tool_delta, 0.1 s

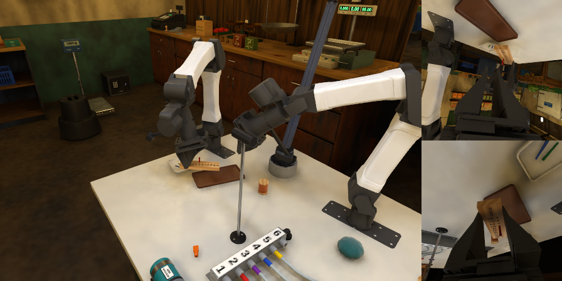R -84 506 774, 29 96 -2, 4 1 100, 34. L 93 444 748, -64 65 41, -52 3 -85, 14. Camera 1394, 0 48 88, 100 1 0

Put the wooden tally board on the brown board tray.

R472510519493501487490 L507500477500497500500
